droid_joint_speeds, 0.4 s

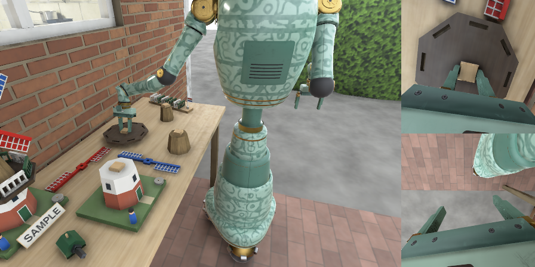R joints -37 -3 20 133 150 118 123, 134 -319 887, -1 0 -100, 0 100 0, 110. L joints -13 28 58 54 41 -90 -47, 18 673 785, -25 5 -97, 18 98 0, 40. Torso joints 477. Base. Camera -1036 196 1402, 86 5 -51, 6 -100 -1

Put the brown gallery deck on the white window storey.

[0.00, 0.00, -0.01, 0.00, -0.01, 0.01, 0.00, 0.00, -0.42, -0.28, 0.45, 0.81, 0.38, -0.62, 0.03, 0.73, 0.000, 0.000, 0.000, 0.000]
